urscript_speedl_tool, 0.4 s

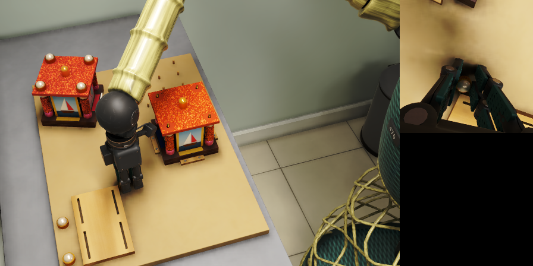R -163 1037 740, 1 100 0, 40 -1 -92, 23. Camera 1077, 0 76 65, 100 0 0

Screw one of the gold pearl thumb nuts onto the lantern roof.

speedl(in_tool([0.001, 0.000, -0.140, 0.00, 0.00, 0.00]), a=5)
rq_move(215)
